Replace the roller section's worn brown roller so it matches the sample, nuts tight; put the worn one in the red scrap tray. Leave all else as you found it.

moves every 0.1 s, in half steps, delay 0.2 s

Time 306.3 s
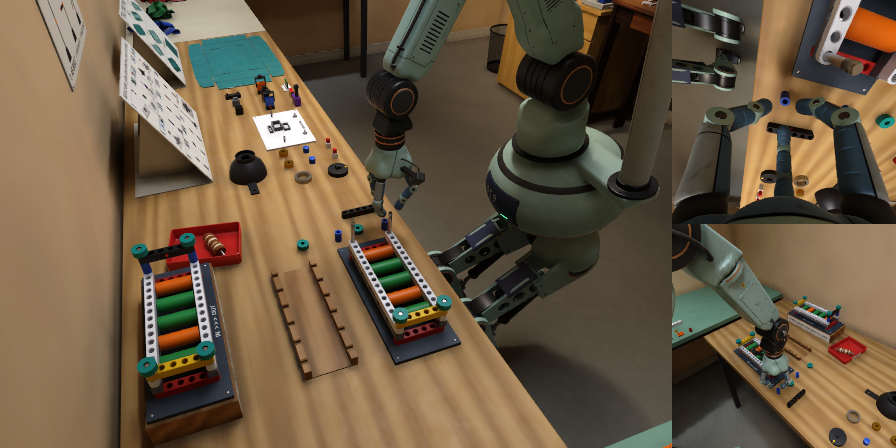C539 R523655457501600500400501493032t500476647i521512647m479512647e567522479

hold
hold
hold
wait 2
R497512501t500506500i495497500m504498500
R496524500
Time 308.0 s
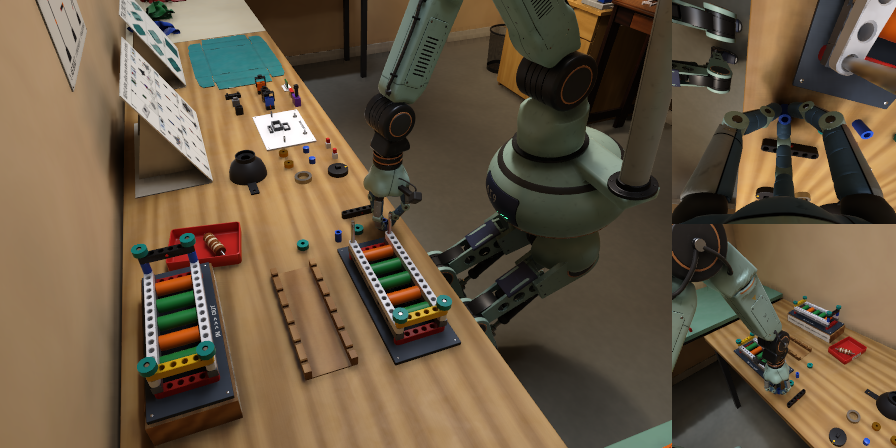C539 R522665457501600500400501493011t500488647i512507648m487507647e560527476

Rt500513493
Ri483490489
hold
Rm515492491
hold
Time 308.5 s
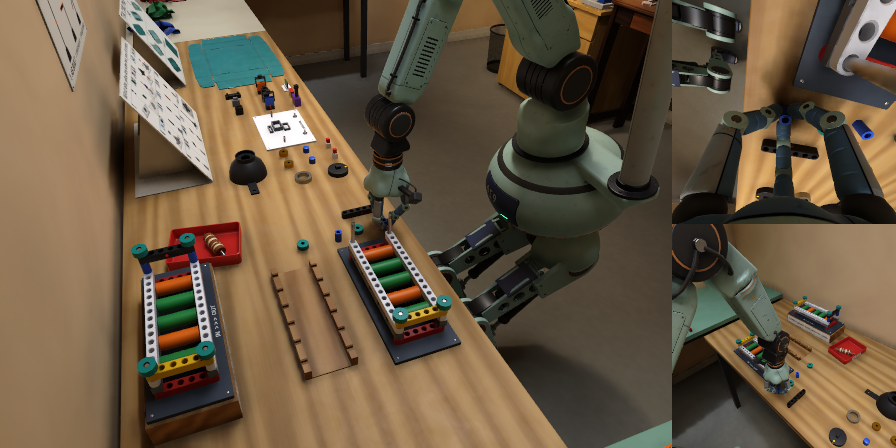C539 R522665457501600500400501493008t500490646i511507647m488506646e559528476

hold
R501482498
R500460496500502500500
R501436487500506500500
R500420475500510500500i484489489m516493491
R500416463500514500500
R501420457500516500500
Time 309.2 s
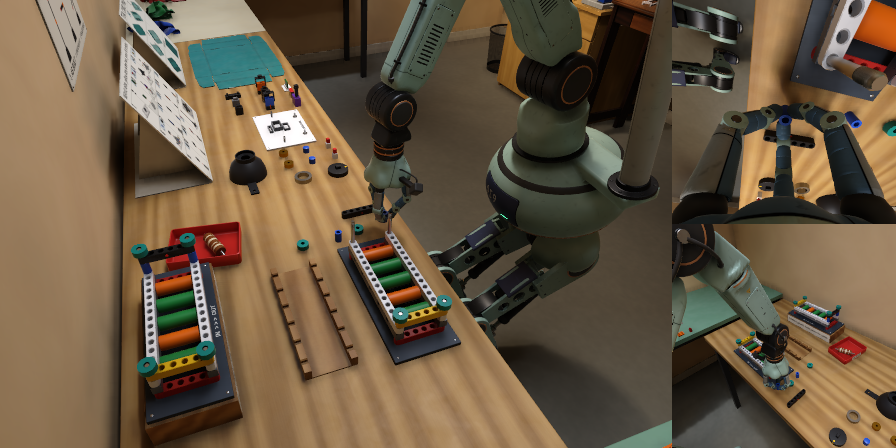C539 R522657455500600500400500495008t500490646i511507647m488506646e565523478

R503428451501518498500
R502436448501520498500
R502460453500520500500
R501486462498516499500
R500510475498510499500
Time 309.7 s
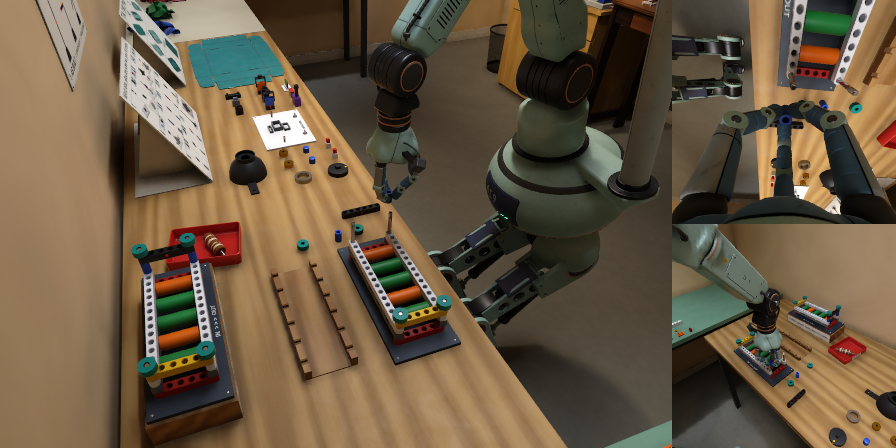C539 R523636444500600501401500511008t500490646i511507647m489507646e576517480

R501522487
R500518496
Ri483489489m514492492
hold
hold
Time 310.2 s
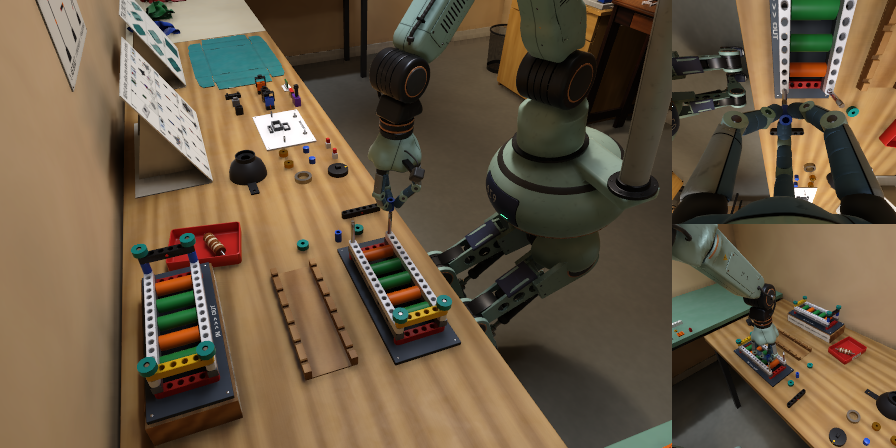C539 R523637438500600500402500519008t500490646i511507647m489507646e574519478

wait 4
R500504500
R500508500
R500510500
R500510500
R500512500
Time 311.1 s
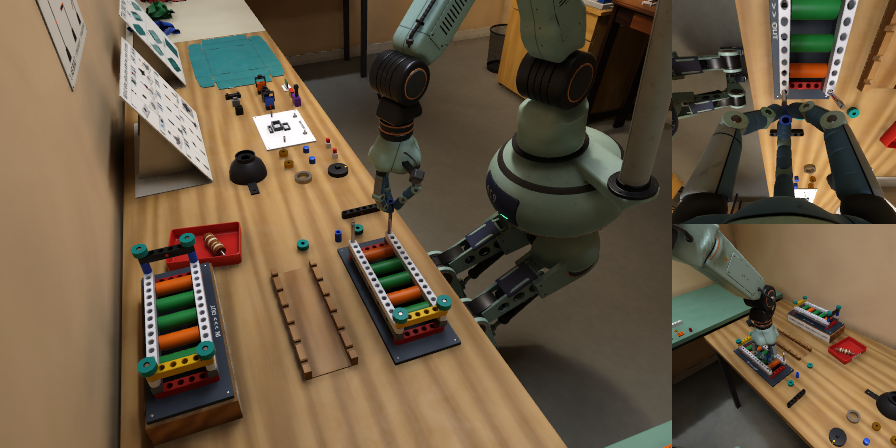C539 R523638438500600500402500519008t500490646i511507647m488507646e574519477

R500510500i482490488m514493492
R500506500
hold
hold
R500502500
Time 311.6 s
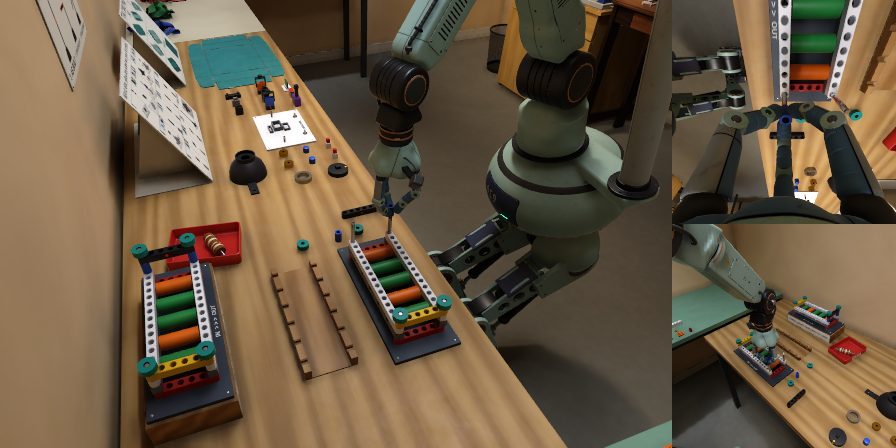C539 R523641438500600500402500519008t500490646i511507647m488507646e573520477

R500514500
R500528500
R498532499
R500532500
R500532500
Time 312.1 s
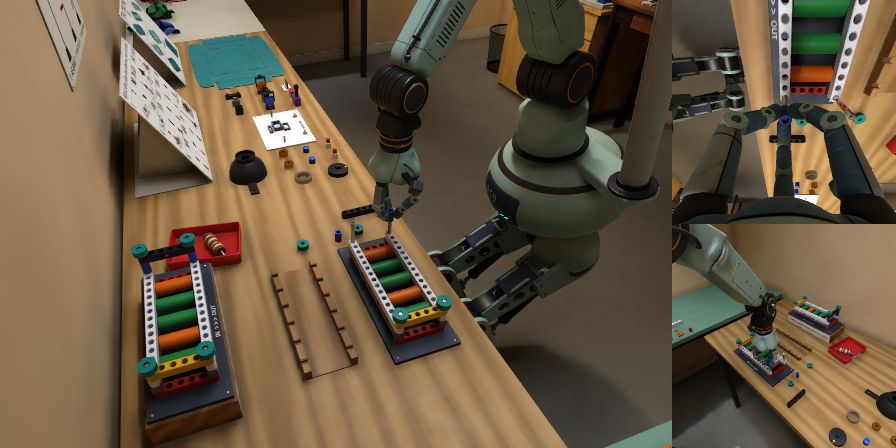C539 R523645438500600500402500519008t500490646i511507646m488507646e571521475

R500532500
R500522500
R500510500
hold
hold
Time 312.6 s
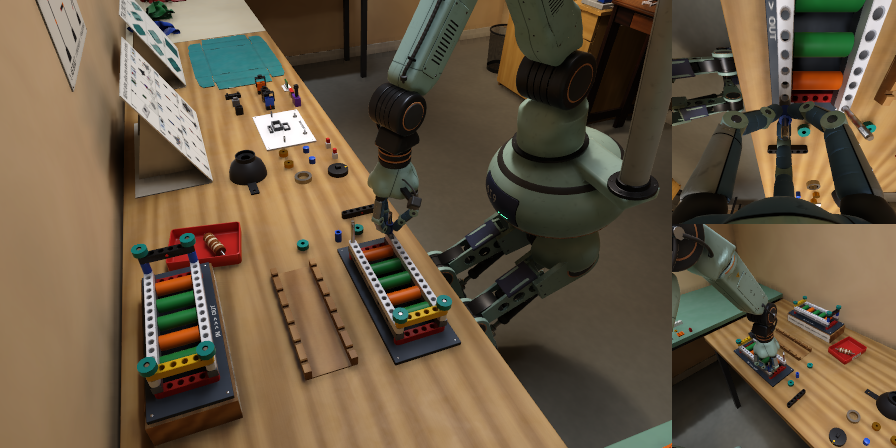C539 R523652438500600500402500519008t500490646i511507646m488507646e567524473

hold
Rt500506497i491494495m508497497
R500498500t500499500i499500500m501500500
R498496499t500498500i502501500m498501500
R498496499t500496500i503502500m496502500
R500498500t500489499i508505499m492505499
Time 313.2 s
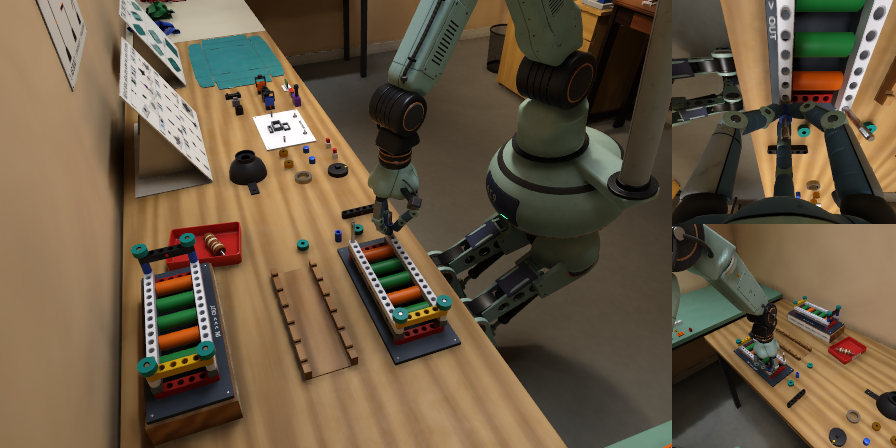C539 R523652438500600500402500519011t500488647i512507647m487507647e567524472

Rt500489500m491505500
Rt500492500i505503500m496503500
Rt500498501
R500496500t500499500i502501500m500500501
R500484500
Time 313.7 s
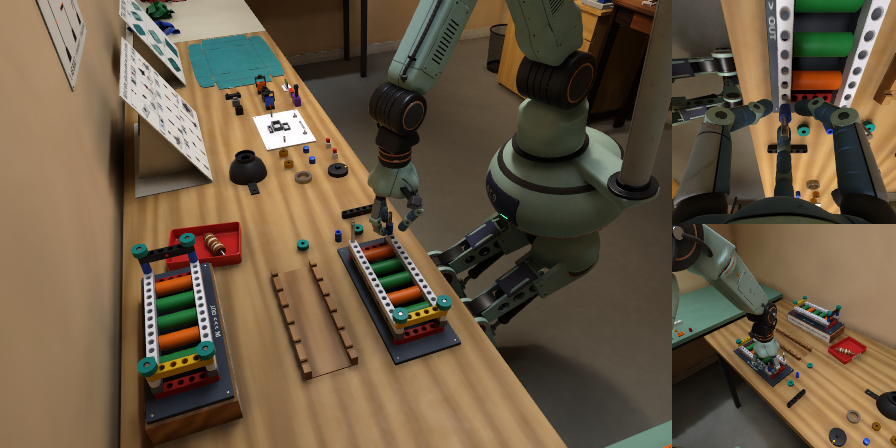C539 R523652438500600500402500519030t500477646i519512646m479512646e567524473

R500468500i501500500
R500454500
R500444500
R495448501501502498500
R488460505501504498500
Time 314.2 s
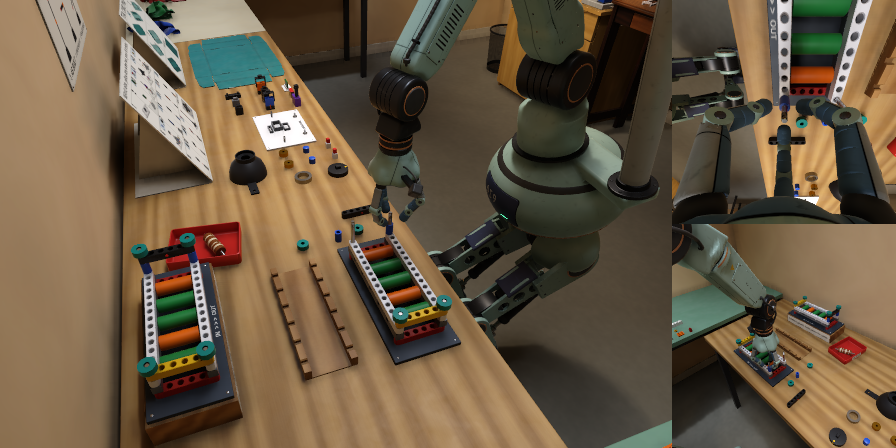C539 R523644438500600500402500519032t500476646i521512646m479512647e570521475

R468484512500510500500
R448504519500514500500
R435524525500518500500
R432538526502518501500
R435546525502518501500
